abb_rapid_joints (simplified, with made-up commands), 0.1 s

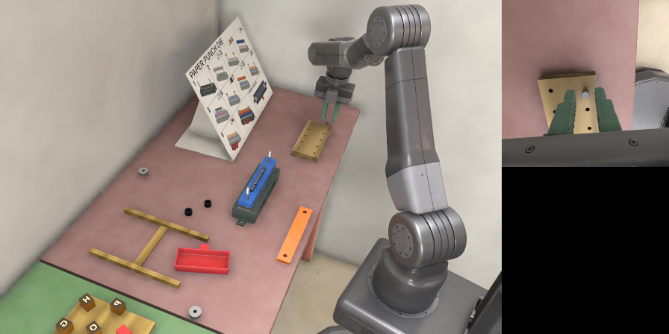R joints 37 47 69 0 63 -140, 485 -406 61, 0 0 -100, -97 -23 0, 22. Torso joints 383. Base. Camera 18 801 908, 40 -65 -65, -82 -57 7
MoveAbsJ [37.3,47.3,69.3,-0.1,63.3,-140.4], v10, fine, tool0;
g_MoveTo 21.8;
Set_torso [382.7];
Set_base [0.0,0.0,0.0];

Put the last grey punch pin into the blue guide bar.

MoveAbsJ [37.2,48.1,70.1,-0.1,61.5,-140.3], v100, fine, tool0;
Set_base [-0.1,-0.1,0.0];
